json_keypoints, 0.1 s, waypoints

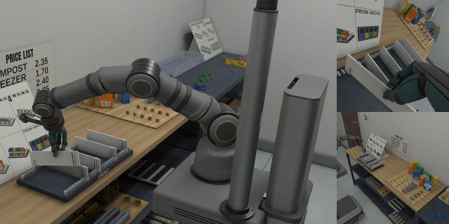R 562 127 121, 1 15 -99, 16 -98 -14, 0, tips 12 32 105, 17 44 105, 3 44 104. Base. Camera -268 1065 757, 39 -84 -36, -89 -44 6
{"arm": {"points": [560.4, 109.5, 239.6, 560.0, 137.0, 122.4, 563.1, 117.5, 119.5], "thumb": [12.4, 32.3, 104.9], "index": [17.3, 44.4, 104.8], "middle": [2.8, 43.7, 104.0]}, "base": [0.0, 0.0, 0.000]}

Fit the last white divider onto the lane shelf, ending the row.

{"arm": {"points": [538.0, 151.6, 221.5, 558.0, 168.9, 104.0, 559.4, 149.0, 103.0], "thumb": [13.3, 43.3, 101.1], "index": [16.7, 38.9, 102.5], "middle": [3.4, 39.4, 101.8]}, "base": [-0.2, 0.4, 0.000]}
